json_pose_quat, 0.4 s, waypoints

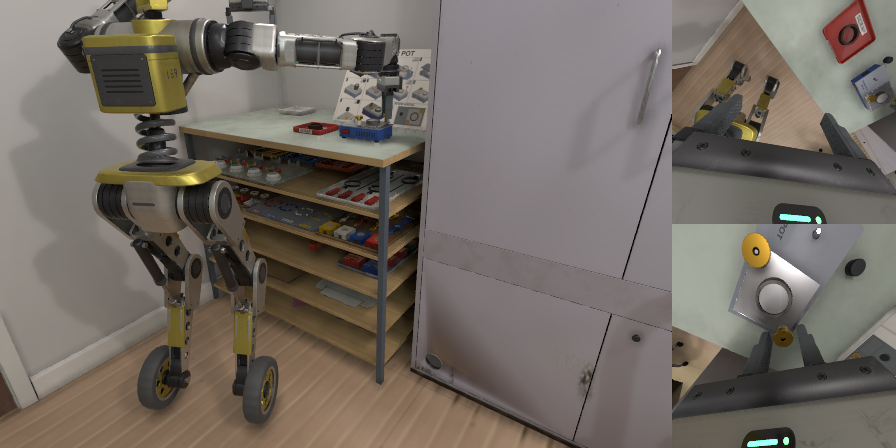R 407 -545 929, 0 0 -100, 95 31 0, 36. L 321 -142 1166, 0 0 -100, 20 -98 0, 110. Base. Camera -974 -631 1156, 90 17 -41, 18 -98 -3
{"right": {"position": [0.407, -0.545, 0.929], "rotation": [0.000, -0.588, -0.809, -0.002], "gripper": 0.036}, "left": {"position": [0.321, -0.142, 1.166], "rotation": [0.001, 0.995, 0.099, -0.001], "gripper": 0.110}, "base": [0.000, 0.000, 0.000]}

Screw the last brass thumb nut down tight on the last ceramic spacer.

{"right": {"position": [0.406, -0.546, 0.930], "rotation": [0.000, -0.144, -0.990, -0.001]}, "left": {"rotation": [0.002, 0.995, 0.096, 0.000]}}
